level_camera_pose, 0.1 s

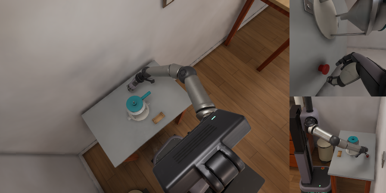R -219 1056 471, -46 82 34, -59 0 -80, 25, tips 13 13 105, 13 65 105, 5 37 62, -9 34 55. Base. Camera 1113, -11 93 34, 99 11 0
R445764368454582534441500420025t500500500i500500500m500500500r500500500 B500500500

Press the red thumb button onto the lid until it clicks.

R444769368454582534440500420028t500498500i500502500m500500499r500500501
